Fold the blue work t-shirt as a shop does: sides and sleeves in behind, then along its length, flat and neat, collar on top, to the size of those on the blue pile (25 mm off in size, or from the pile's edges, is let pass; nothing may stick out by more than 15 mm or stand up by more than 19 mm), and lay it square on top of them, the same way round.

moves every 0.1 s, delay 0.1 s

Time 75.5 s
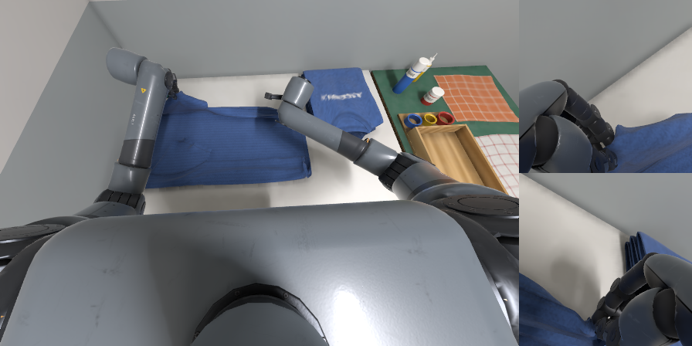C568 R529643375500600500528499596000t518548620i524556624m506558624r487552621e585598285 L417625376499600501511501401000t516457622i524442624m506443624r487447621e411608269 E497569

R500498493500483501500 L501494480499505499500
R501499493500482500500e518489494 L501496479500505499500
R501500492500482500500e518488495 L500499479500504500500
R501500492500483501500 L501501480500503500500
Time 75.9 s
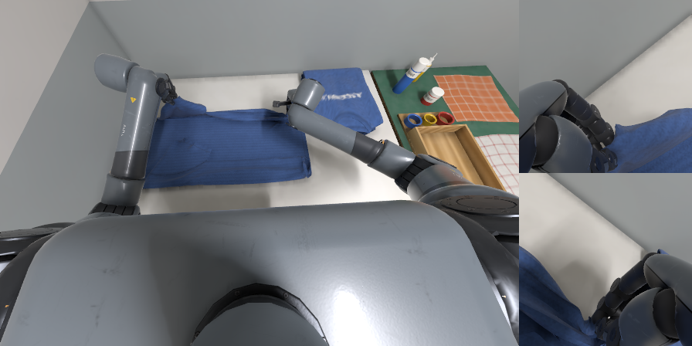C568 R529643372501600500501500600000t518548620i524556624m506558624r487552621e592595282 L418623367500600501504501400000t516457622i524442624m506443624r487447621e409609262 E497569

R501501492499483501500 L501503480500503500500
R501500493500483500500 L501505480499503500500
R501501492500483500500 L501507480499503500500
R500502492500483500500 L501507480500503500500
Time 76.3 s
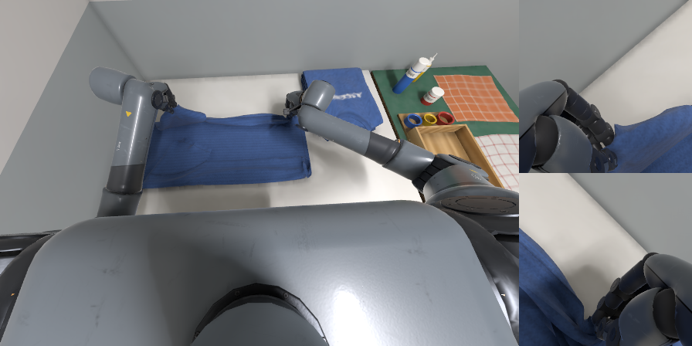C568 R529643368500600501476500597000t518549620i524556624m506558624r487552621e598590280 L418625358500600500500500400000t516457622i524442624m506443624r487447621e407611253 E497569

R500502492499484500500 L501508481500503500500
R501501493499484500500 L501509482500503500500
R501501493500485501500 L500509484500503500500
R501501493500485501500 L500508485499503499500
